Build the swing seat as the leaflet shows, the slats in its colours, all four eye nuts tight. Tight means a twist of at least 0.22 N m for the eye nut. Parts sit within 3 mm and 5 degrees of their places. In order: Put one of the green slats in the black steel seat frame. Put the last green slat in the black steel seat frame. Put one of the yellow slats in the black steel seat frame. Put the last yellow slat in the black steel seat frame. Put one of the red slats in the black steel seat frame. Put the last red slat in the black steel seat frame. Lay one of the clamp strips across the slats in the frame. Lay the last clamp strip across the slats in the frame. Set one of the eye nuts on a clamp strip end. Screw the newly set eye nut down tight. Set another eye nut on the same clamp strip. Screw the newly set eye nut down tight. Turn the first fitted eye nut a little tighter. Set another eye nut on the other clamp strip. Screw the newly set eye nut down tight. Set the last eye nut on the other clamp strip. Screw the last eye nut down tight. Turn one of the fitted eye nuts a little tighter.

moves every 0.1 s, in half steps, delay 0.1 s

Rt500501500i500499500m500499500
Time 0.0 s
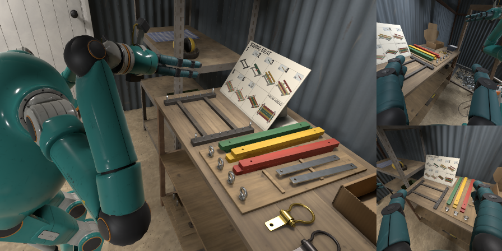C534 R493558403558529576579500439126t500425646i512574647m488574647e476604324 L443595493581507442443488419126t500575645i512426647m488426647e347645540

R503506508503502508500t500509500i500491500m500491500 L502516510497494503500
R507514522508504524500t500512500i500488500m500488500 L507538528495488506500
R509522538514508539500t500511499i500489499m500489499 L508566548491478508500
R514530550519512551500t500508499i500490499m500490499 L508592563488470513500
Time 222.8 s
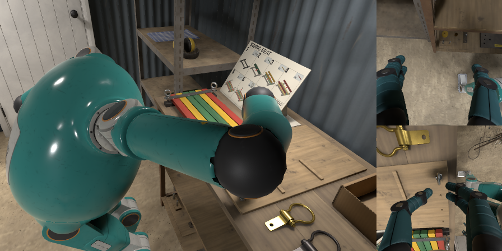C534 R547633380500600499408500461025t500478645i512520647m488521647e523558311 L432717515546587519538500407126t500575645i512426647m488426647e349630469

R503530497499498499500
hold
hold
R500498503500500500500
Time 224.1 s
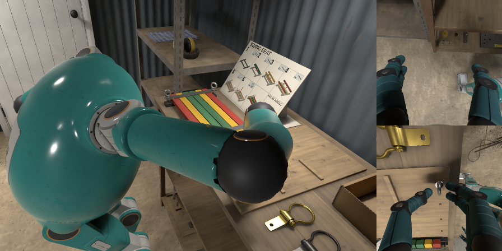C534 R547642380500600500409500459025t500478645i512520647m488521647e525560312 L432717515546587519538500407126t500575645i512426647m488426647e349630469

R500530500e509496511
R501526501
R500518500
hold
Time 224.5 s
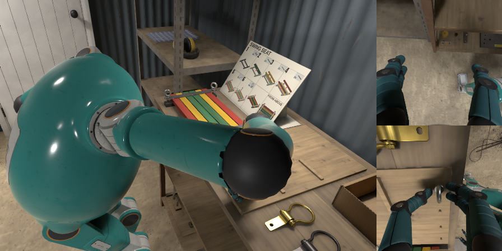C534 R547648380500600500409500458025t500478645i512520647m488521647e527559314 L432717515546587519538500407126t500575645i512426647m488426647e349630469

hold
hold
Rt500505500i500495500m500494500
hold
Rt500505500i500495500m500494500
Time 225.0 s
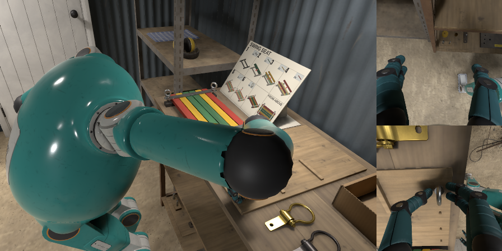C534 R547648380500600500409500458021t500480645i512518647m488518647e527559314 L432717515546587519538500407126t500575645i512426647m488426647e349630469

Rt500505500i500495500m500494500
Rt500505500i500495500m500494500
Rt500505500i500495500m500494500
Rt500499500i500495500m500494500
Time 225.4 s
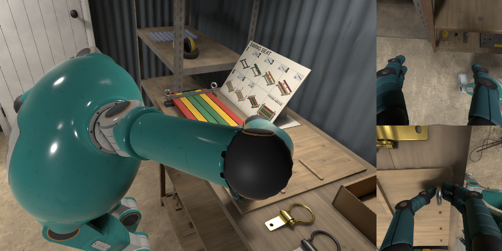C534 R547648380500600500409500458009t500486646i512513647m488512647e527559314 L432717515546587519538500407126t500575645i512426647m488426647e349630469

Ri500495500m500499499
Ri500494500
Rt500501500i500497500m500498499
Rt500508497i500495497m500492497
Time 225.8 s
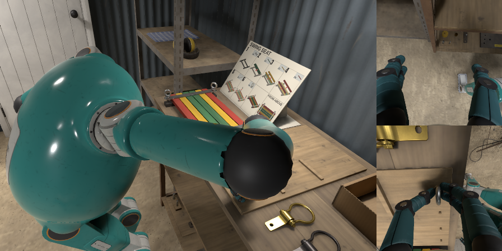C534 R547648380500600500409500458008t500484646i512508647m488510647e527559314 L432717515546587519538500407126t500575645i512426647m488426647e349630469

Rt500514495i500491495m500488496
R500500500t500511495
R500496500t500511495i500491496m500488496
R500488500t500512495m500488495
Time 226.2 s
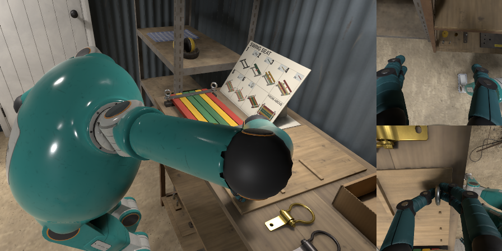C534 R547648380500600500409500458002t500488645i512507646m488508647e527559313 L432717515546587519538500407126t500575645i512426647m488426647e349630469

R500478500i500490495m500487494
R500468500
R500460500
R503452511500498500500
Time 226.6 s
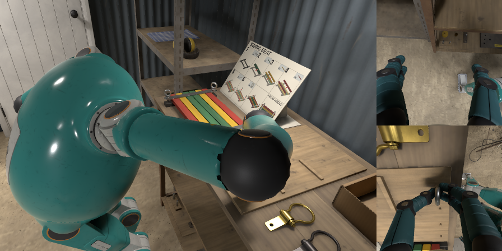C534 R547642380500600500409500459002t500488645i512507646m488508647e525559312 L432717515546587519538500407126t500575645i512426647m488426647e349630469

R509442532500494500500
R518446561500488500500
R527466593500480500500e554456590
R532482614500476500500
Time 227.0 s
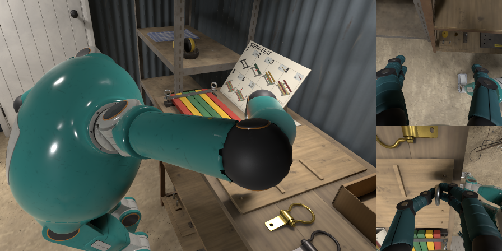C534 R549631389500600500412500452002t500488645i512507646m488508647e531552322 L432717515546587519538500407126t500575645i512426647m488426647e349630469

R534486621500476500500
R533488620500478500500t500514493i500489495m500486493
R532490617500478500500t500516492i500488494m500484492
R532492617503476500500t500517492i500487494e529498612
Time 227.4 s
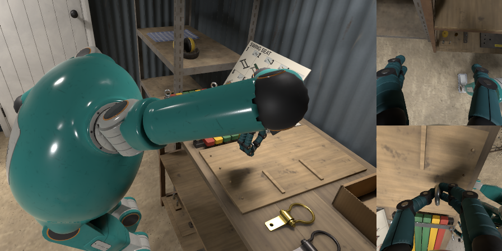C534 R556629415500600499422499438002t500488644i512507646m488508647e542548348 L432717515546587519538500407126t500575645i512426647m488426647e349630469

R534494618503476500500m500483492
R532496617501478499500
R532500617501478499500
R534500616501478499500
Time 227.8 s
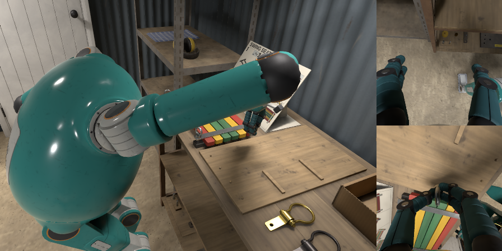C534 R563628441499600500434500425001t500488644i512507646m488507647e546552374 L432717515546587519538500407126t500575645i512426647m488426647e349630469

R534500616501478499500
R530506607501480499500
R528514592500482497500
R521524561500486497500
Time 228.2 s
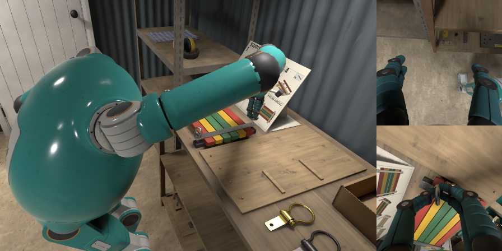C534 R570629466499600500447500415001t500488644i512507646m488507647e544561399 L432717515546587519538500407126t500575645i512426647m488426647e349630469

R510538528501492499500
R503536505
R501518499
hold
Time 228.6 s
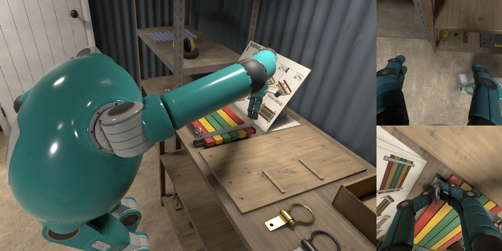C534 R572635472500600500452500412001t500489644i512507646m488507647e543566403 L432717515546587519538500407126t500575645i512426647m488426647e349630469

hold
hold
Rm500483491
hold
R500500500
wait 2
R500502500
R501508501
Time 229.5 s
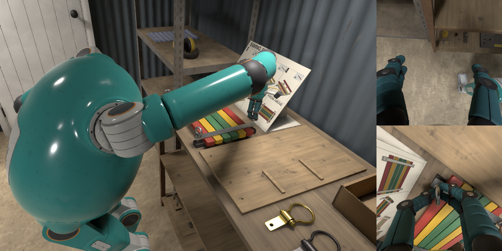C534 R572636472500600501452500412001t500489644i512507646m488507647e543566403 L432717515546587519538500407126t500575645i512426647m488426647e349630469

R501510501499498501500t500516493i500488495
R500512500
R500510500m500482490
R500510500
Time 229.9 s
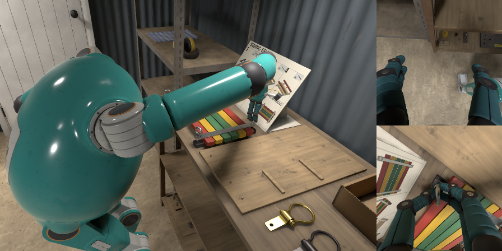C534 R572638472499600500452500412001t500489645i512507646m488507647e543568404 L432717515546587519538500407126t500575645i512426647m488426647e349630469

R500508500
R500508500t500511495i500492496m500486492
R500510500t500510496i500492497m500486493
R500498500t500512495i500490496m500485492
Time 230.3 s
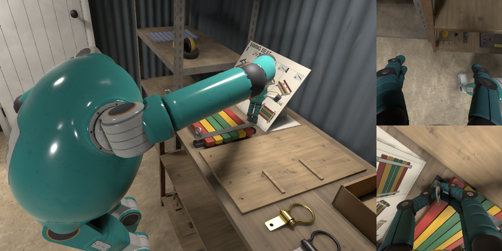C534 R572639472499600500452500412002t500489645i512508647m488507646e543569404 L432717515546587519538500407126t500575645i512426647m488426647e349630469

Rt500513494i500489495m500484492
hold
hold
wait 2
R499502501499546499500
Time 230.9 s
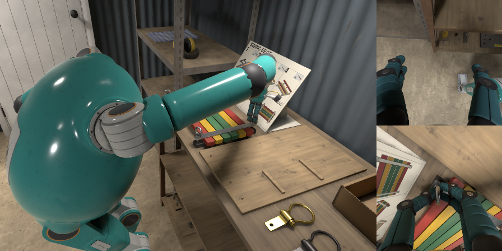C534 R572639472499600500452500412002t500488645i512507647m488507646e543568404 L432717515546587519538500407126t500575645i512426647m488426647e349630469

R499504501500594500500
R499504501501610499500t500514494i500489495m500483491
R499504501500612500500t500515493i500487494m500481490
R500504503501612501500
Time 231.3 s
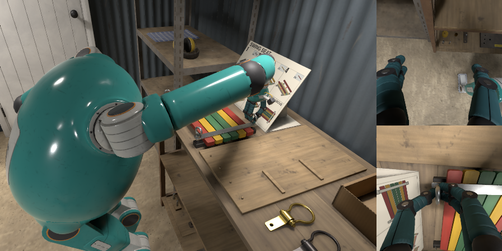C534 R572639472500600500405500469001t500489645i512507647m488507646e543567404 L432717515546587519538500407126t500575645i512426647m488426647e349630469

R500504503500604500500
R501500501500564500500
R501496501500524500500
R503494500
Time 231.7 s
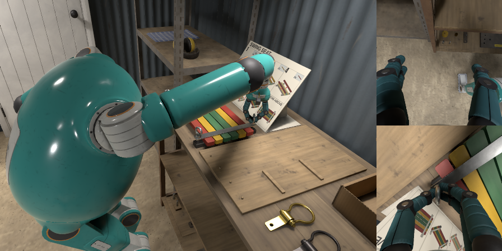C534 R571639472500600500402500518001t500489645i512507647m488507647e542565405 L432717515546587519538500407126t500575645i512426647m488426647e349630469

R503492500
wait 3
R500500500
hold
hold
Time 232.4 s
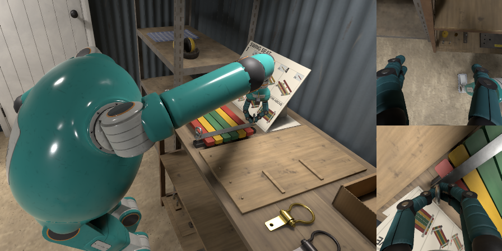C534 R571639472500600501402500518001t500489645i512507647m488507646e542565405 L432717515546587519538500407126t500575645i512426647m488426647e349630469

hold
R501496499t500509496i500492496m500488494
R503494500t500502499i500499499m500498499
R503492500500500497500t500499500i500501500m500501500
R501494501498500493500t500497500i500502500m500502500
R499498501496500486500t500495500i500502499m500503499
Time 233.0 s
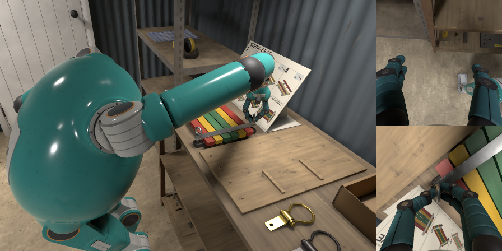C534 R572638472502600500402502518005t500488644i512510648m488510647e542564405 L432717515546587519538500407126t500575645i512426647m488426647e349630469

R497500503495500482500t500493500i500507499m500508499
R497498503495500479500t500485501i500518499m500517500
R495500503495500479500t500485501i500518500m500517501
R490500502496498483500t500490500i500512500m500512500
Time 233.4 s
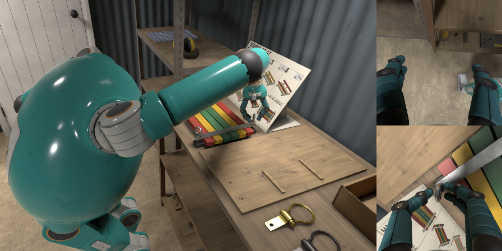C534 R572638473517598496403518518033t500474645i512524647m488524647e539559406 L432717515546587519538500407126t500575645i512426647m488426647e349630469

R486500504497496489500t500496500
R485500502500496494500
R486500501501496499500
R485500490500492500500
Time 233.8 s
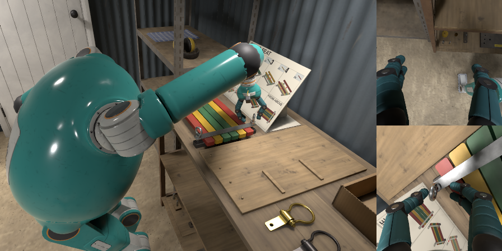C534 R569638473523597496404523515042t500470645i512529647m488529646e538557406 L432717515546587519538500407126t500575645i512426647m488426647e349630469

R480500480500490500500
R478500480500490500500
R474500487499490501500
R470500498499488501500
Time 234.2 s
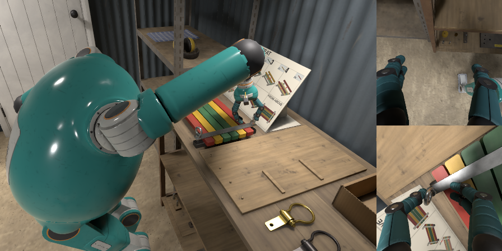C534 R564638469523597498403523508045t500467646i512529647m488529646e539553402 L432717515546587519538500407126t500575645i512426647m488426647e349630469

R471500509500488500500t500504499
R477500517500488500500t500505499
R482500524500488500500t500506499
R493500526500488500500
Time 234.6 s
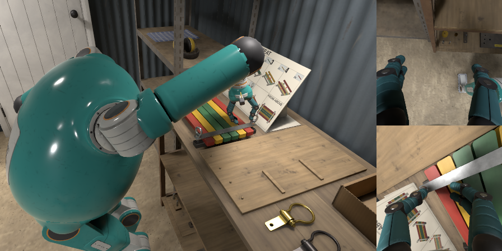C534 R559638471523597499403523499041t500471645i512529647m488529646e538552403 L432717515546587519538500407126t500575645i512426647m488426647e349630469

R506500527500490500500
R517500520500490500500
R523502513500488500500t500497501
R530502502500488500500t500495502
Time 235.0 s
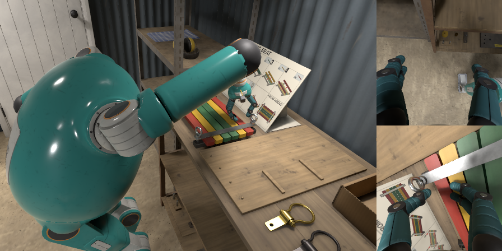C534 R562638476523597501403523491036t500476644i512529647m488529646e538555405 L432717515546587519538500407126t500575645i512426647m488426647e349630469

R531502493500490500500t500493502
R529502483500490500500t500492502
R523500475500490500500
R515500468500490500500t500494501
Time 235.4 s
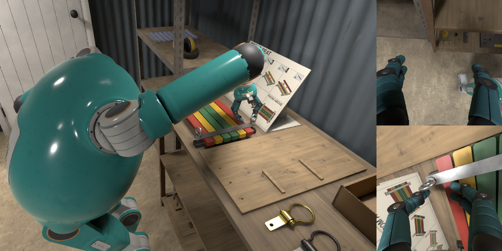C534 R567638474523597504404523483041t500471646i512529647m488529646e540556402 L432717515546587519538500407126t500575645i512426647m488426647e349630469

R506502466500490500500t500495501
R494502468500490500500
R486500474499490501500
R488500484t500503499
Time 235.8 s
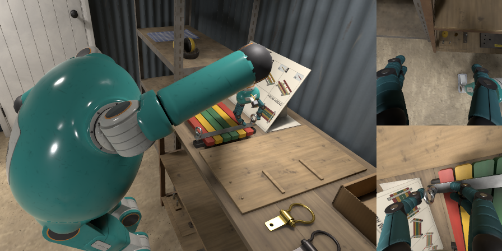C534 R566638468522597505406523475048t500464647i512529647m488529646e542554395 L432717515546587519538500407126t500575645i512426647m488426647e349630469

Rt500505499
Rt500506498
R499500499500500500500t500507498
Rt500507498
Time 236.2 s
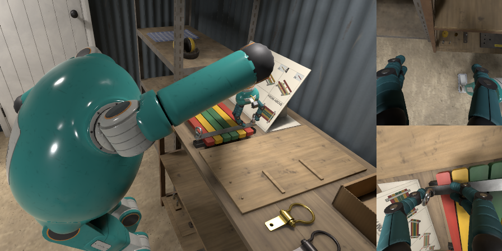C534 R566638467522597505406523475046t500466646i512529647m488529646e542554395 L432717515546587519538500407126t500575645i512426647m488426647e349630469

Rt500507499
Rt500507499
Rt500507499
hold
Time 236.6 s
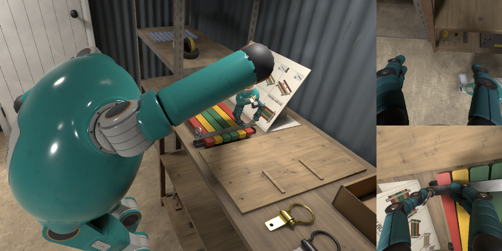C534 R566638467522597505406523475043t500469645i512529647m488529646e543554395 L432717515546587519538500407126t500575645i512426647m488426647e349630469

hold
Rt500505499
hold
hold
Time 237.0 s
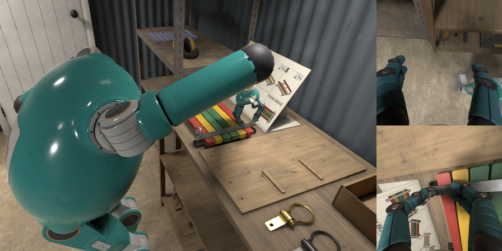C534 R566638467522597505406523475042t500470645i512529647m488529646e543554395 L432717515546587519538500407126t500575645i512426647m488426647e349630469

R486500498500496500500
R473500497500490500500
R470500503500488500500
R475500513500488500500
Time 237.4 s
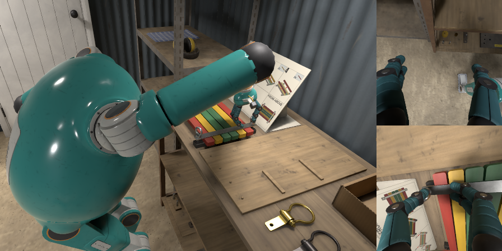C534 R562639466522597506407523470040t500472645i512529647m488529646e542553394 L432717515546587519538500407126t500575645i512426647m488426647e349630469

R483500522500488500500t500502500
R492500525500488500500
R502500525500488500500t500498501
R514500520500490500500t500496501
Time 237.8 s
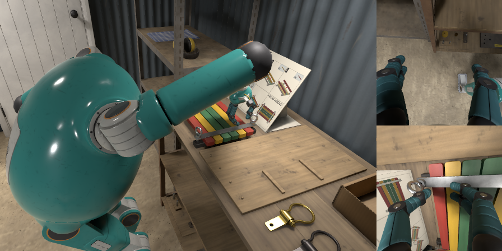C534 R560639471521597508410523462035t500477644i512529647m488529646e542554397 L432717515546587519538500407126t500575645i512426647m488426647e349630469

R523502513500490500500t500494501
R530502505500490500500t500492502
R532500497500490500500t500491502
R532500488500490500500t500491502
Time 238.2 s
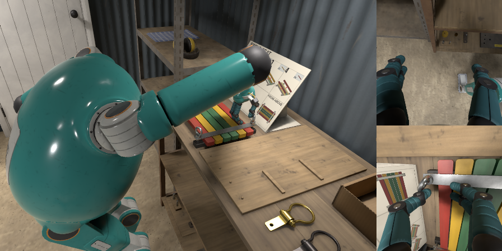C534 R565639473520597510414522455039t500473645i512529647m488529646e543557397 L432717515546587519538500407126t500575645i512426647m488426647e349630469

R527500479500490500500t500492501e506496481
R520500472500490500500e505490473
R509500468500490500500e508492467
R498502466500490500500e509494465
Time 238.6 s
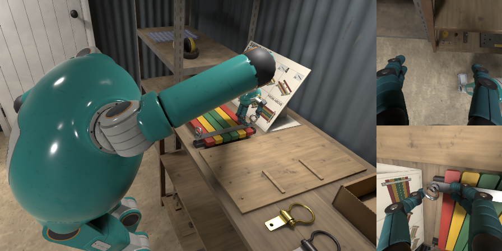C534 R569639469519598511418522448048t500464646i512529647m488529646e544556392 L432717515546587519538500407126t500575645i512426647m488426647e349630469

R488500471500490500500t500502499
R480500477500490500500t500505499
R475500489499490499500t500507499
R473502497499490499500t500509499
